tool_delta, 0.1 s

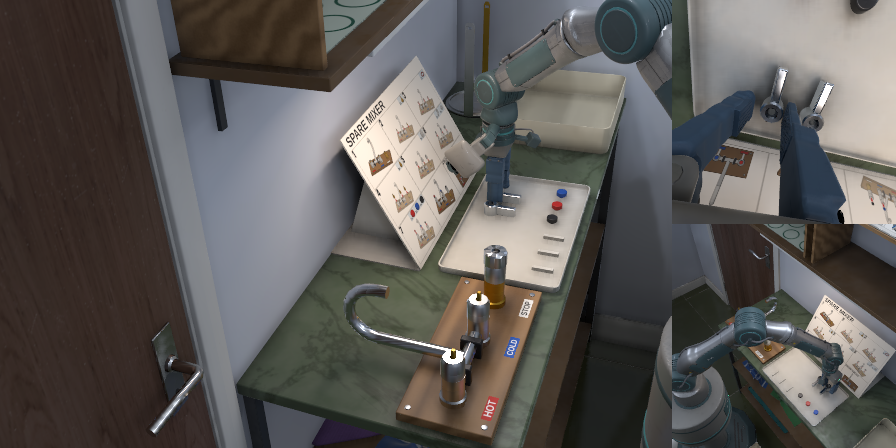R 275 897 1444, 0 100 0, -41 0 -91, 37. Base. Camera 924, -4 55 84, 100 8 0

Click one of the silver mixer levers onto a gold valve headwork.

R500499508500500500500 B500500500
